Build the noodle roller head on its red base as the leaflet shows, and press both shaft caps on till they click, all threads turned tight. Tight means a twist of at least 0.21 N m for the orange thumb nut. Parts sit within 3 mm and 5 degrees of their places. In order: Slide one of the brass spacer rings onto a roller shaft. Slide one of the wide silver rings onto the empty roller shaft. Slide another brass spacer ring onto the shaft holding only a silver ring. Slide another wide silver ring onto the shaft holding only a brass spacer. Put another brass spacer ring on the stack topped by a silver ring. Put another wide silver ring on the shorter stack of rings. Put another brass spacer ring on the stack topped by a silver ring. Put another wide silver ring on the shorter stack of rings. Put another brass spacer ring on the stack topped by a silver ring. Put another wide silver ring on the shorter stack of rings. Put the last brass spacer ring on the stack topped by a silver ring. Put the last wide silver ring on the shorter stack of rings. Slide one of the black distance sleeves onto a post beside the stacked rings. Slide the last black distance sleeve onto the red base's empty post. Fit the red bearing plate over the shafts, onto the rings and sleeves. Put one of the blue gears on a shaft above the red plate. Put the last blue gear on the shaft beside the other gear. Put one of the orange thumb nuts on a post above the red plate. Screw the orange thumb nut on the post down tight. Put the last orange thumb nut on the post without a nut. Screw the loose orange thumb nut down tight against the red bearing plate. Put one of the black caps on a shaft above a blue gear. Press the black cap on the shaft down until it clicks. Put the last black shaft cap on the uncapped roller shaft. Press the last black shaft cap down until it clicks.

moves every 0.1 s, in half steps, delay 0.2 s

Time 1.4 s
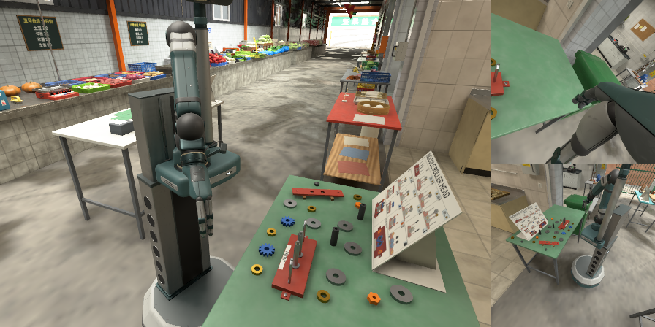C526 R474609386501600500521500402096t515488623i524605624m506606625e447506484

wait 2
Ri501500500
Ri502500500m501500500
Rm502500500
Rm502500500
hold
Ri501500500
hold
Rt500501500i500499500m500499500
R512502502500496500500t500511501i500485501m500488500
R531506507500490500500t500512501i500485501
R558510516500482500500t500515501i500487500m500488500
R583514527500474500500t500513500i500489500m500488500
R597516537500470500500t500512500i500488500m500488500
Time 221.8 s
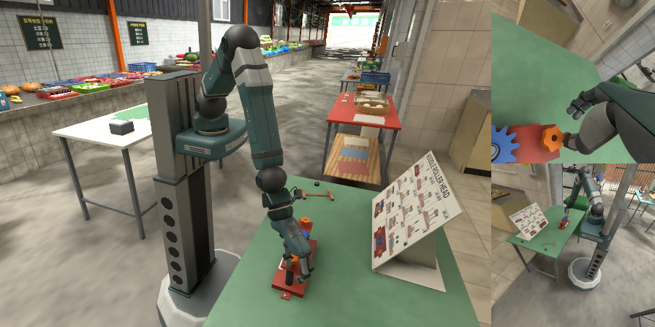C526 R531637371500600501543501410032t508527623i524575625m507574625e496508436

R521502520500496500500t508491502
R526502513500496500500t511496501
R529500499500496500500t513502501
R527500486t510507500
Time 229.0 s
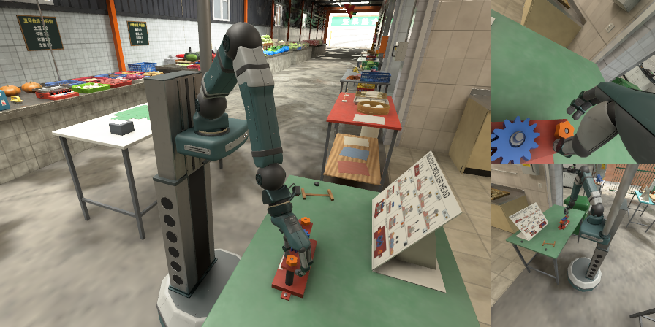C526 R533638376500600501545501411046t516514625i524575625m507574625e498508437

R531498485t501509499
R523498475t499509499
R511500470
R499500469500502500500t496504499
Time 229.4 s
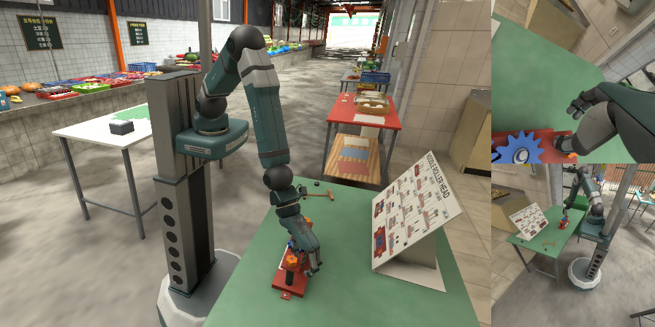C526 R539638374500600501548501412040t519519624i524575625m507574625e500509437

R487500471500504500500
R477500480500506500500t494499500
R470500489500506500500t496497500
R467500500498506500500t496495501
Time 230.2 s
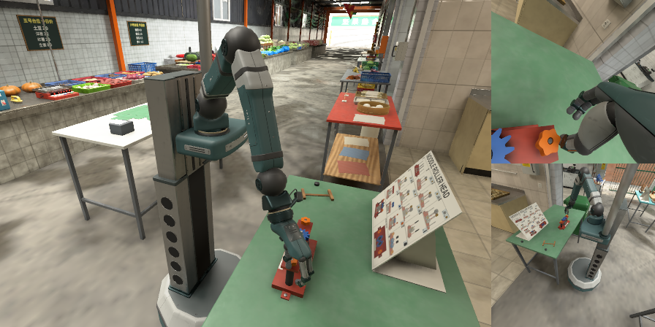C526 R530638370500600500542500409038t512521624i524575625m507574625e496509435

R512500539500494500500
R517500529499488504500t502500500
R511502516494482509500
R503500507492478513500t501502499
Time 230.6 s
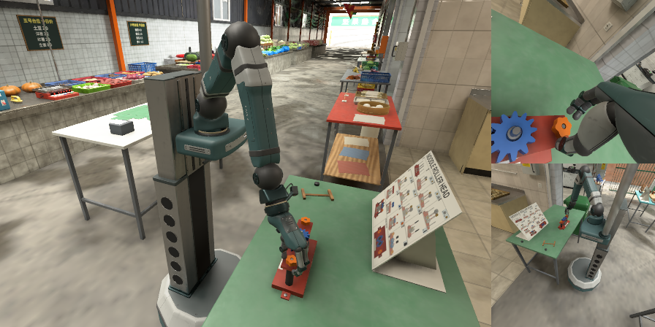C526 R531638377500600500545500411043t514517625i524575625m507574625e496507437

R501500506490476512500
R503500507490476512500
R503500507489476514500
R501500504489476514500
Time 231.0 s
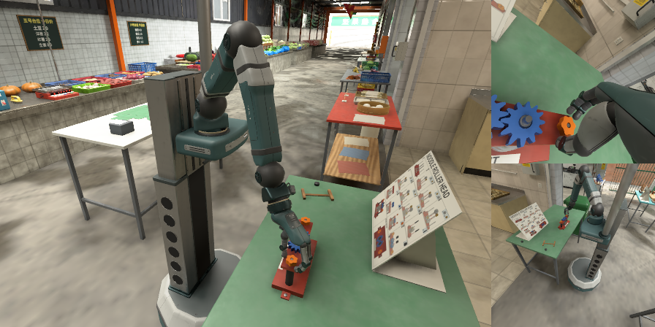C526 R532638379490599492561499420040t515519624i524575625m507574625e498507438

R501500504490478512500
R501500504492484509500
R500500502497492506500
hold
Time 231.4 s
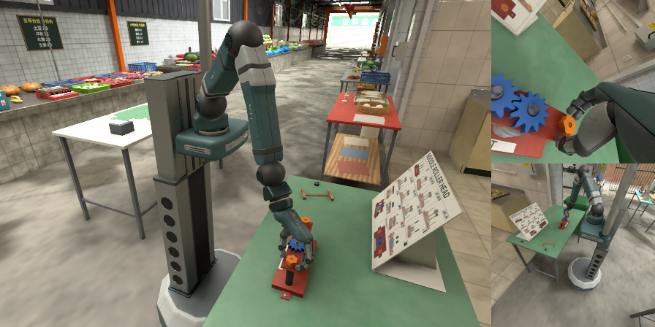C526 R532638379484597483572500431040t515519624i524575625m507574625e499506439

R500500500500500500500
Rt500511500i500489500m500489500
hold
Rt500511500i500488500m500488500
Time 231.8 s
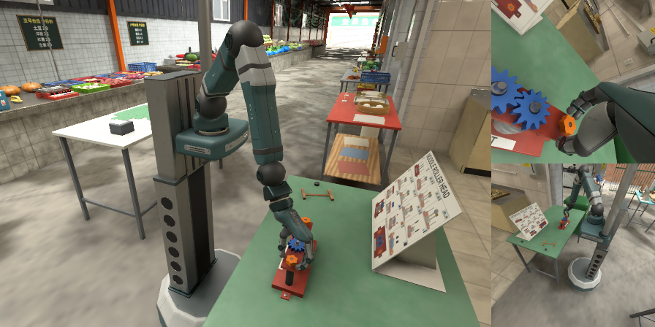C526 R532638379483597482573500432036t515521624i524572625m507572625e499506439

Rt501500500i500499500m499500500
Rt501511497i499493498m499495498
Rt503524492i498489496m499489495
Rt503531488i497484495m499485493
hold
Rt504531488i497483495m500483493
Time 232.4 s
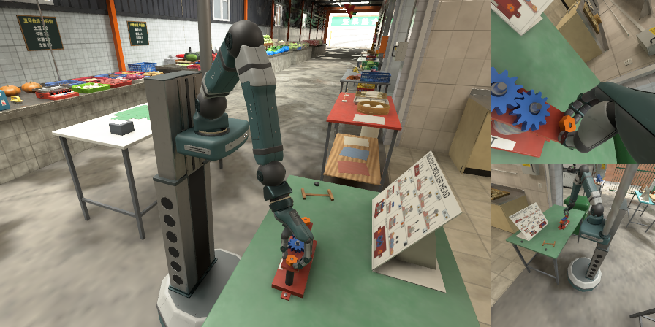C526 R532638379483597482573500432023t515528624i524566625m506565625e499506439

Ri498483494
hold
Rm499484493
Rt504530488i497485495m499485493
R498500500503506496500
R498500498510518492500t504529489
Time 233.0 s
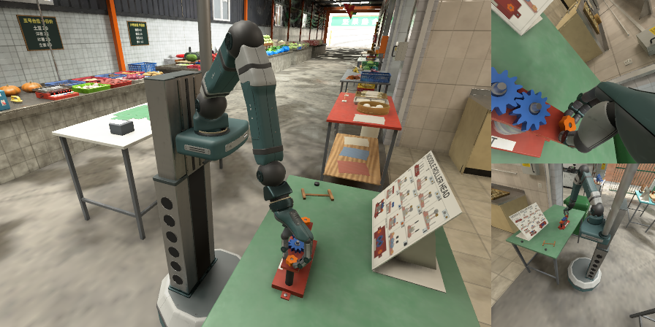C526 R532638379483597482573500432022t515528624i524565625m506564625e499506439

R496500497513526486500i498485495
R496500497513528486500t504528489m499486494
R496500497513526486500
R496500497511528484500
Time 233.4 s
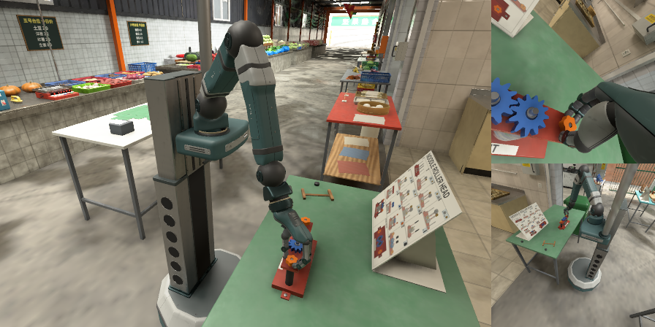C526 R532638379489599491563500423022t514528624i524565625m506565625e498506439

R496500497511528484500
R496500499509528483500
R496500499509528483500
R496500499507528483500
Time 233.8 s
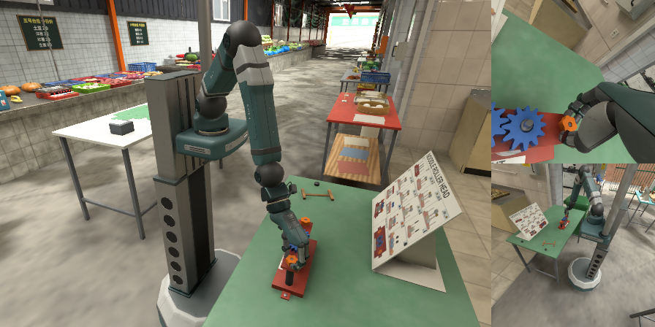C526 R532638379499600500547501412021t514528624i525565625m506564625e497506438

R496500499507528483500
R496500499505528481500
R496500499505528481500
R496500501505526481500
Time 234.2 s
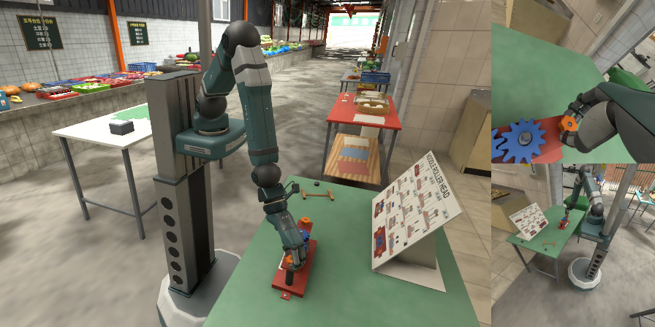C526 R531638379513599504528501404021t514528624i525564625m505565625e496507437

R498502502503520484500
Rt506527491
Rt503514497i498493498m500493498
R500500500t501500500i500501500m500499500
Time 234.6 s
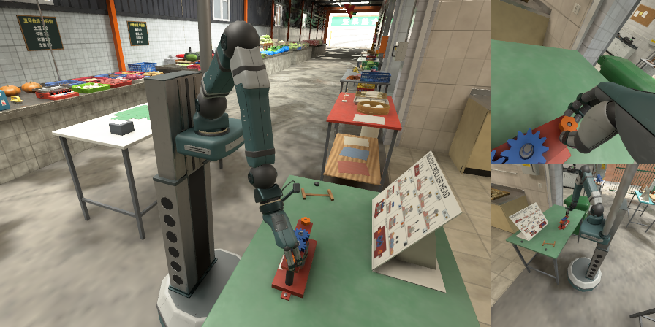C526 R531638379525597503512500401021t513528624i525564625m505565625e496507437

Rt500498500i500503500m500502500
Rt500496500i500504500m500504500
Rt501492500i500509500m500509500
Rt502492500i499508500m501510500
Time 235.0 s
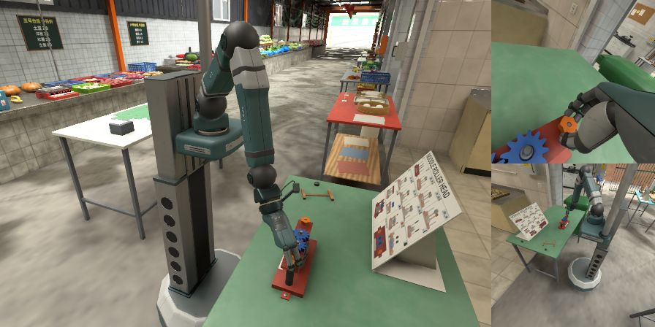C526 R531638379525597504512500401027t513525624i525567625m506567625e496507437

R500500500t502496500i499505500m501505500
hold
R500500500499494506500
R502500500498484514500
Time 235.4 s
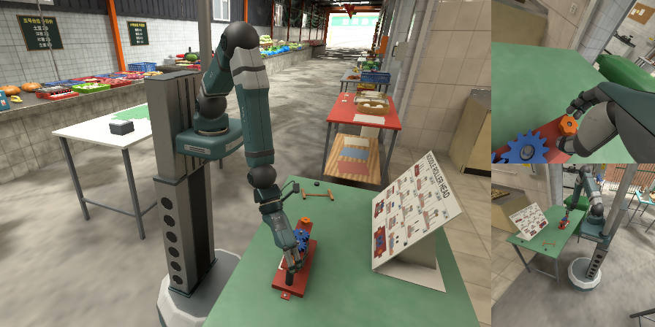C526 R531638379525597504512500401041t515519624i524575626m506575625e496507437

R504498499497476518500
R504498499495474519500
R504498501495472519500
R504500503495472519500
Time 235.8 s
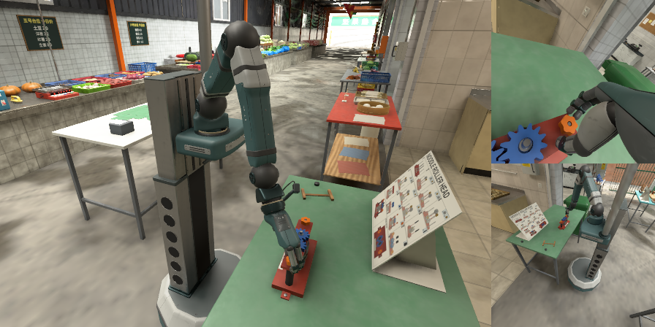C526 R531638379513599504527500404041t515519624i524575626m506575625e496507437

R504500501493474517500
R504500501491474517500
R504498501491472517500
R504498503489472516500
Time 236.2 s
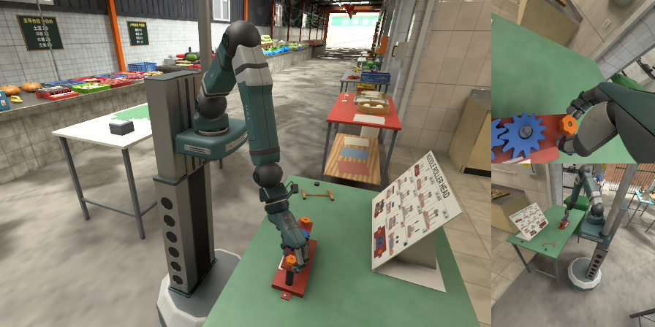C526 R531638379500600500546501411041t515519624i524575626m506575625e497507438

R504500503489472514500
R502502502489474514500
R502500502487474514500
R501500504487474514500
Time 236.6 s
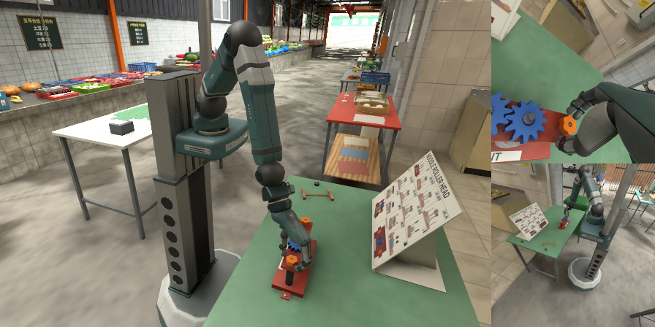C526 R531638379489599491563500422041t515519624i524575626m506575625e498506439

R502500502490480510500
R502500502495490505500
hold
R500500500t500501501i500498500
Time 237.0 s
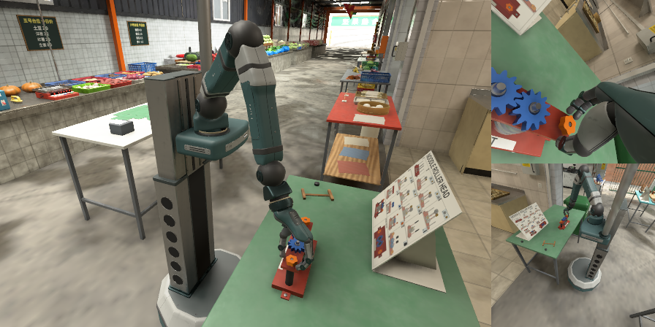C526 R532638379483597482573500432041t515519624i524575626m506575625e499506439

Rt500512501i500487500m500489501
Rt500512500
Rt500512500i500491500m500488500
Rt500501499i499499499
